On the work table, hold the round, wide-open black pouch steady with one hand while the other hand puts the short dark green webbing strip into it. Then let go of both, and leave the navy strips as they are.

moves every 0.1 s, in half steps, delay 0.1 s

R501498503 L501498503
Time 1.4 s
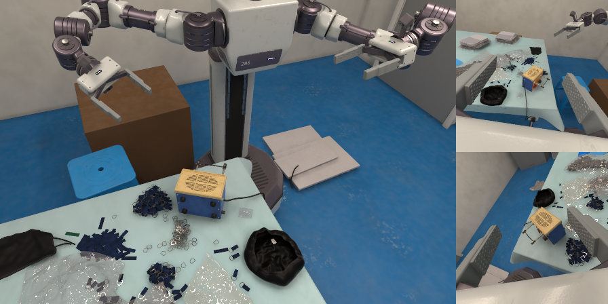C545 R440619418579536450440524423104e391596522 L577592423409518464466515593104e651617497

R499504497502504501500 L499504497504496502500
R494512490504510502492 L494516490507490503495
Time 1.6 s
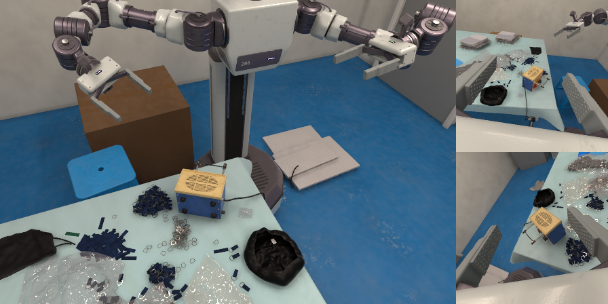C545 R440619418579536450440524423104e391596522 L577592423409518464466515593104e651617497

R487524481508518502500 L486530478513484506500
R481532471512526503491 L480542468519478507497
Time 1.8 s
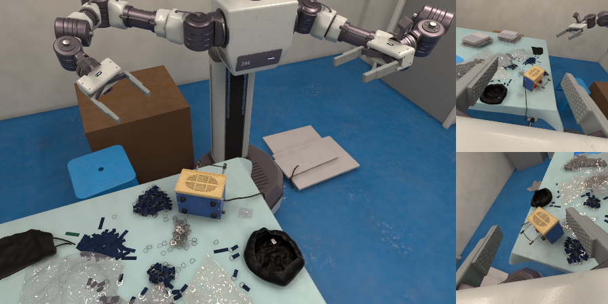C545 R439621416576537447437525426096e391596522 L576594421410518460462511592099e651618497

R477538465514532504500 L477550460524474509500
R476542462514534504494 L476554458526472510496
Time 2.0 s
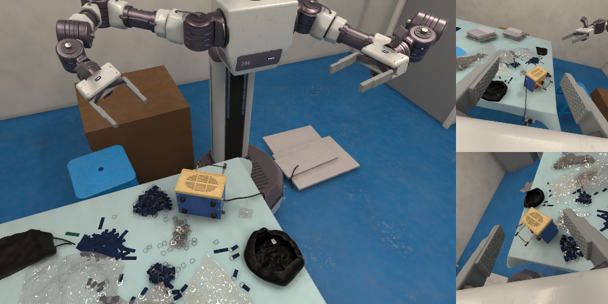C545 R437625413571540442430527434090e391596521 L573599417413519455454504589097e650622497

R475544464515534505500 L478556458526470510500
R475544464515534505494 L477554460524470509497
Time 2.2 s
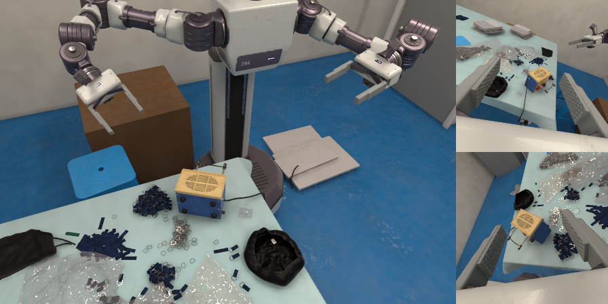C545 R434630408561546435421530447085e391596520 L570606412418521447444491582092e648627495

R473542463514536507500 L477556460524470509500
R473542463513536506494 L477556460524470509497
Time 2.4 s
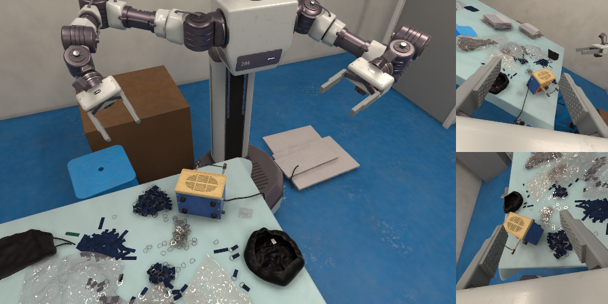C545 R432634405554549432416531455080e390595519 L569610408422523442438485577089e647629494

R472542465515534505500 L477556460526470510500
R472544467515534505494 L477556460526470510497
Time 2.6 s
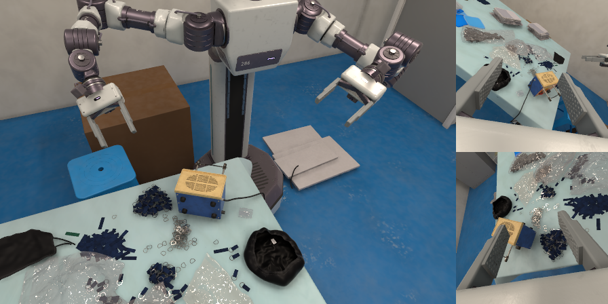C545 R428639400543555428410531471075e390594515 L565617403429526435430474566086e643633491

R472544465515534505500 L479556461524470509500
R473548463514536504493e495508445 L479558461524470509497
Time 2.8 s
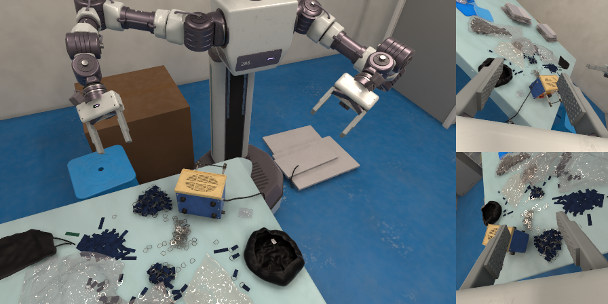C545 R426643397536558427407531480069e390594513 L564621400433529432426467559083e641634490

R470550461514536504500 L479558461524470509500
R468554460514534507493 L479556461526470510496
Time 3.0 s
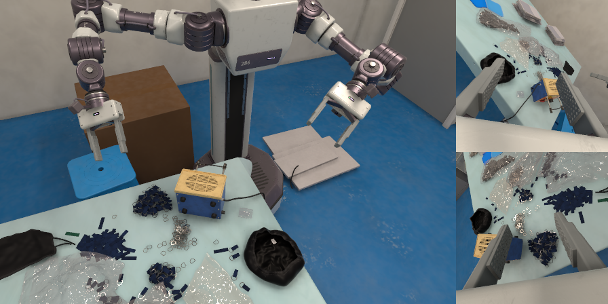C545 R423648393526562426405531493063e389594508 L562627395440533428421460547080e638636487

R466556460514534507500 L476560462526470510500
R468554460515534505494 L475564459524470509497
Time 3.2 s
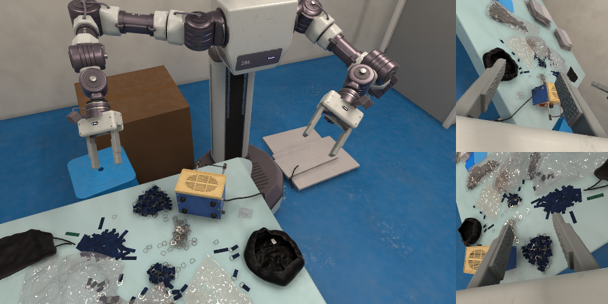C545 R420654389516567427404529505058e389595501 L559633391446538425419454535076e634638484

R468552465515536505500 L472570456524470509500
R469550468515536505494 L470572455524470509497
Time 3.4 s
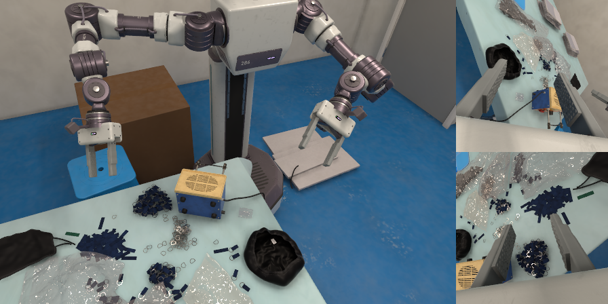C545 R415661384504571430406527521053e390596490 L556642386454544423417447520073e627640478

R470550470515536505500 L471574458526470510500
R473546474515534505493 L475572459526470510497
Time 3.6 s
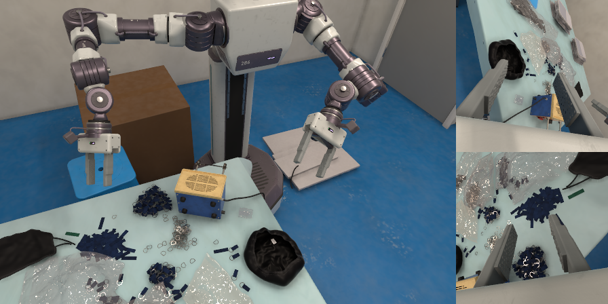C545 R413665381497574433408524531047e390597487 L553647382458548423418444510070e624641477

R473544478515534505500 L478570463526470510500
R474542481514534507493 L481566466525470508497
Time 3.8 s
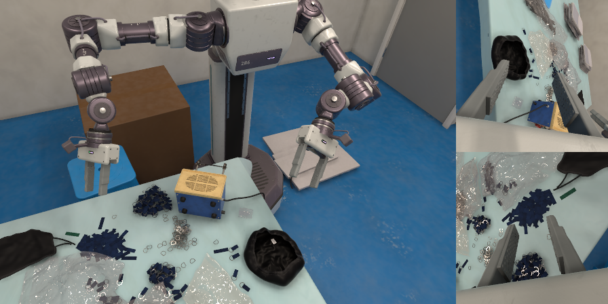C545 R409671378486578439413520546041e393600475 L550657377466555424420440492067e615643471

R475542484514534507500 L483562470524472509500
R476540486515536505494 L486560473524470509496
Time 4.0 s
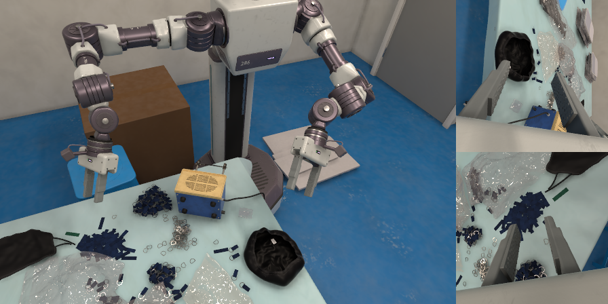C545 R407674376480580444417517554036e394602472 L549662374471559425422440482064e612643470

R477536489515536505500 L489558477526470510500
R479534492515534505495 L491552482526470510497
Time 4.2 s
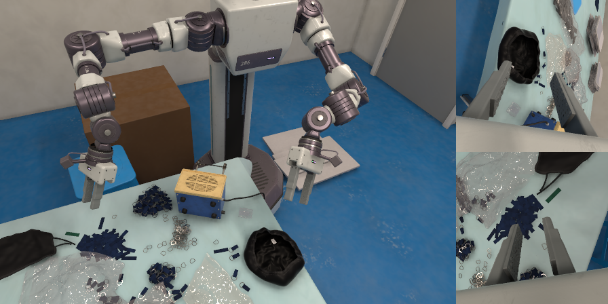C545 R405678375472583451425513564031e397605464 L547668371476565428427439469060e606643467

R480532495515534505500 L493548486524472509500
R483530499514534504497 L496546489524472509500
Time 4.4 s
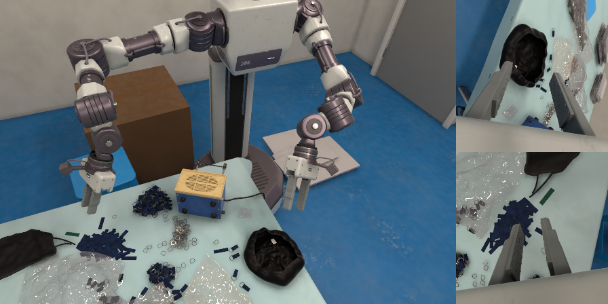C545 R402683373464585461434507575026e403609454 L546675369481572433435440454057e598642464

R487522500511528505500 L497538492521476508500
R490516502509520504500 L500528496515482505500
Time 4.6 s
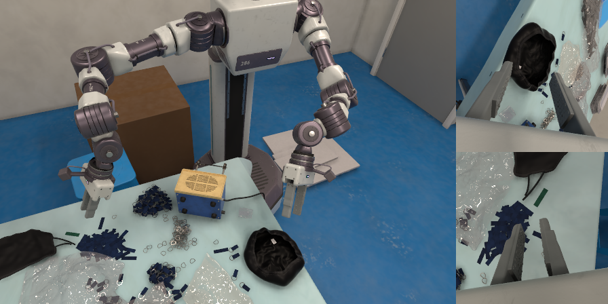C545 R400686373460586469443503582023e407611449 L546679367485577438441442444057e593640462

R494508504505512503500 L502514501508488502500
L501504503504494502500
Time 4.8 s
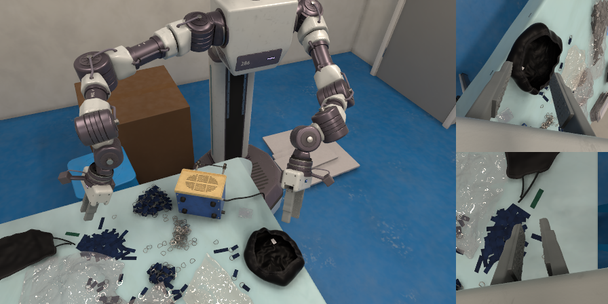C545 R400687373458586472446501584024e408612447 L546681367487578439443444440057e591640461

hold
hold
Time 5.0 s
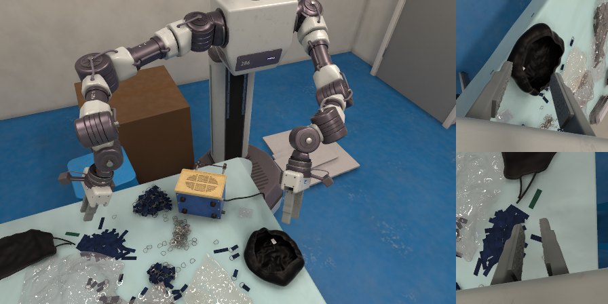C545 R399687373457586473447500585023e409612446 L546682367487579440445444438057e590640461

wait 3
R501496503 L502496505
R502494505
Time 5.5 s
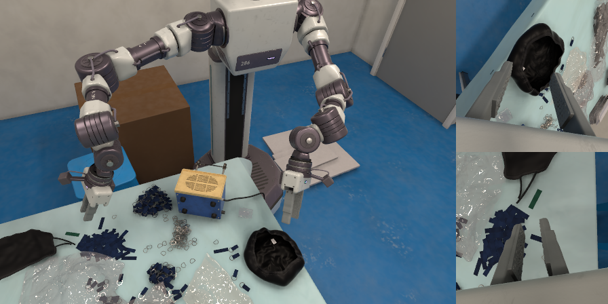C545 R399687373457586473447500585023e409612446 L546682367487579440445444438057e590639461

hold
hold
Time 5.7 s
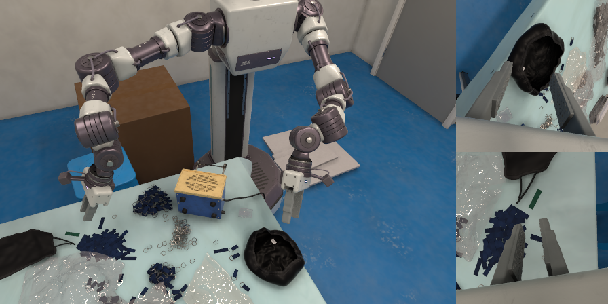C545 R399687373457586473447500585023e409612446 L546681367487579440445444438057e590640461

hold
R493506497500498500500 L502512496500500500497
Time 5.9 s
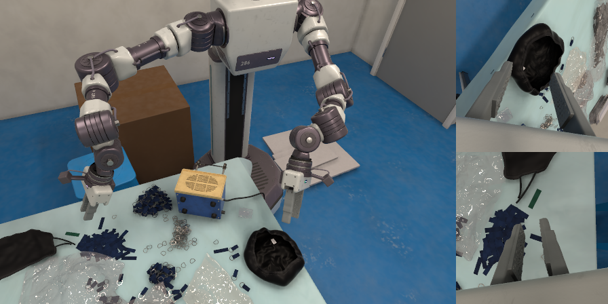C545 R399687373457586473447500585023e409612446 L546681367487579440445444438057e590640461

R484514492500496500500 L503526488500500500494
R471526486500494500500 L503540484
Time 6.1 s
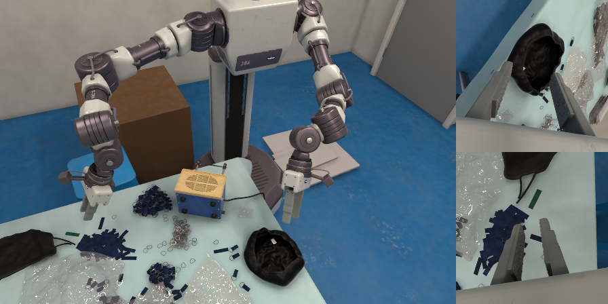C545 R398688373457586473446500584023e409612446 L546683366487579440445444438052e590640461

R464530483500494500500 L502542486498500499497
R460534481500492500500 L501544494
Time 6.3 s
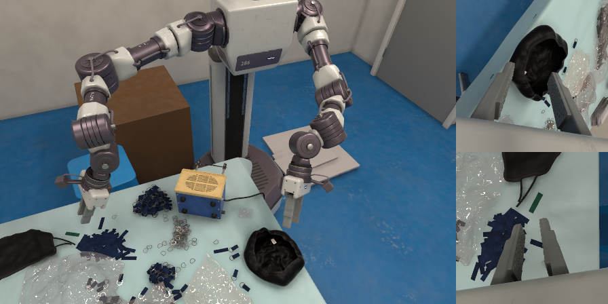C545 R396690372458586472445500584023e409613446 L546686365487579440445444438051e589640461

R463534480497492501500 L500542500
R467530485497492501500 L501536503
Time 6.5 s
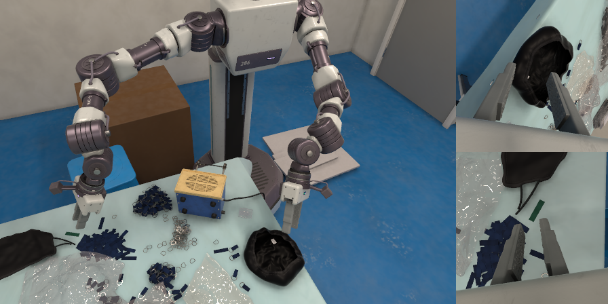C545 R392694369459586472443500582023e409614446 L546691364487579440444444438048e589641461

R477526489497494501500 L501530503499500502494
R487522494500496500500 L501524503
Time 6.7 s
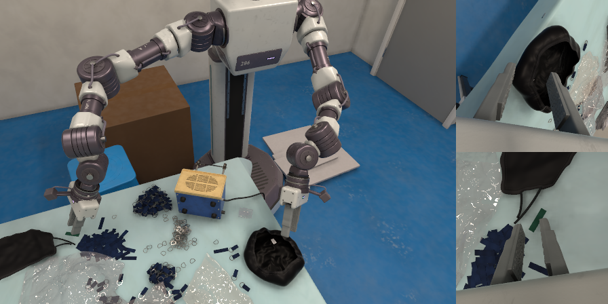C545 R389697367459586470441500581023e409615446 L546695363487579440444444439048e588643462

R495520497 L500518500500500500484
R499518502 L501512498
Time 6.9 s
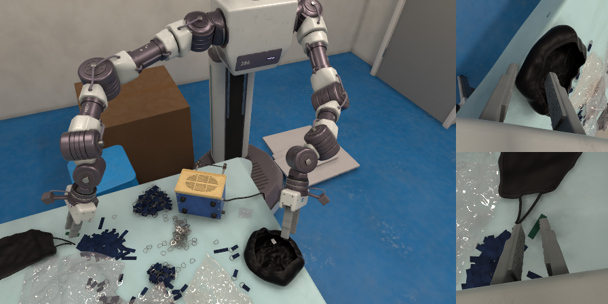C545 R387700366459586469440500580024e410616446 L546698363487579440445444438042e588644462

R500518504 L501512498500500500475
R501510503 L500508500
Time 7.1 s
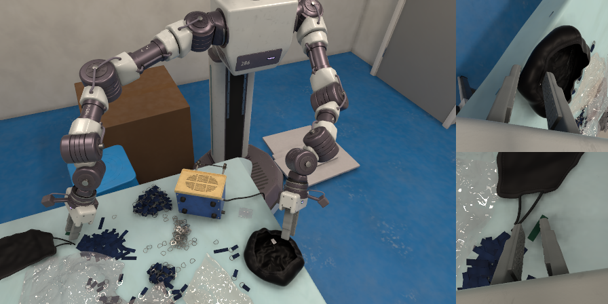C545 R387702366460586470440500580023e411617445 L546700363487579440445444438029e587644462

R501504503 L500506500
hold
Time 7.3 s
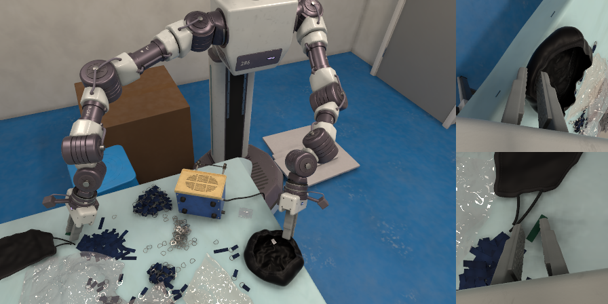C545 R387703366459586469440500580023e411618445 L546701363487579440445444438013e587644462

L500500500
hold
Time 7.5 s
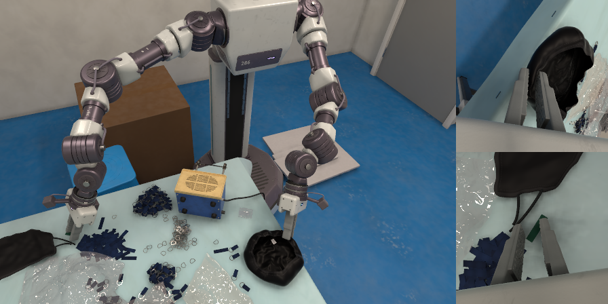C545 R387703366459586469440500580023e411618445 L546701362487579440445444438013e586644462

R501506503500500500490 L501498503500500500494
R501506503500500500490 L501498503500500500494
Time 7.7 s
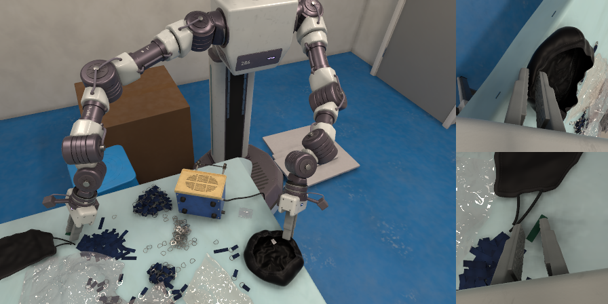C545 R387703366459586469440500580023e411618445 L546701362487579440445444438013e586644462

R501506503500500500490 L501498503500500500494
R502504501500500500483
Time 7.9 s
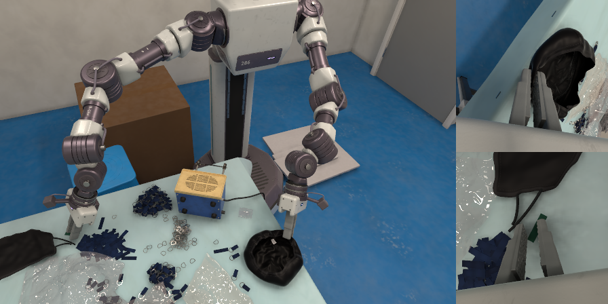C545 R387703366459586469440500580013e411618445 L546701362487579440445444438003e586644462

L499498502500500500495
hold
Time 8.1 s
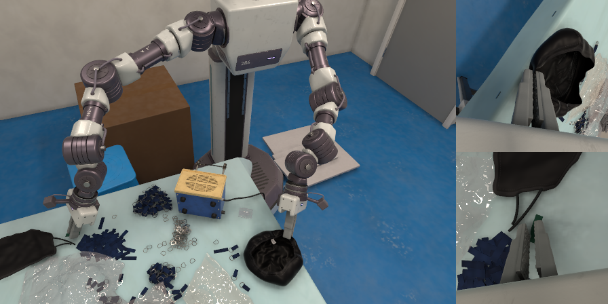C545 R387703366459586469440500580006e411618445 L546701362487579440445444438003e586644462

hold
hold
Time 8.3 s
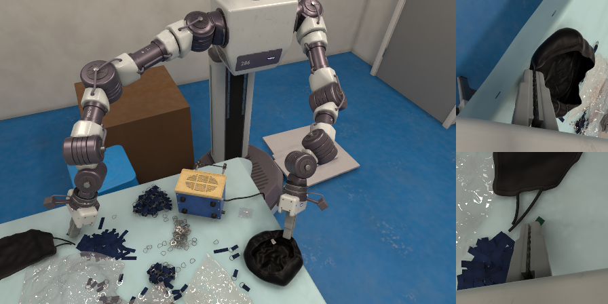C545 R387704366459586469440500580001e411618445 L546701362487579440445444438002e586644462

hold
hold
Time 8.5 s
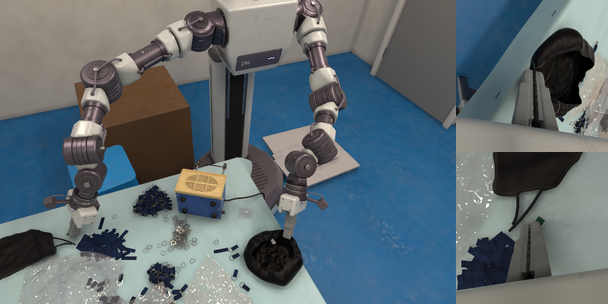C545 R387704366459586469440500580001e411618445 L546701362487579440445444438002e586644462

R501488503
R501472503
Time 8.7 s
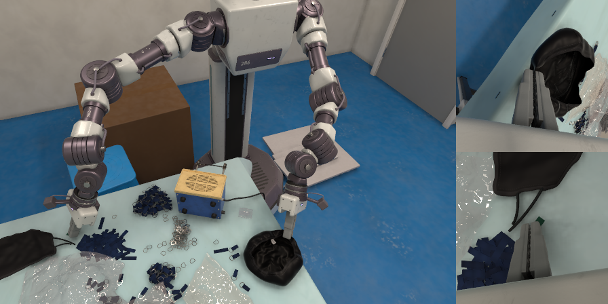C545 R387703366459586469440500580001e411618445 L546701362487579440445444438002e586644462

R504450500
R515432501
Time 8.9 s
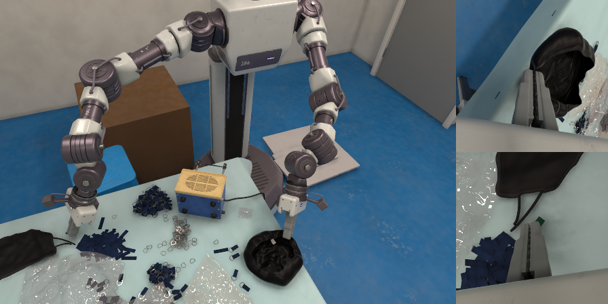C545 R387699366459586469440500580001e410616446 L546701362487579440445444438002e586644462

R521432501
R524444500
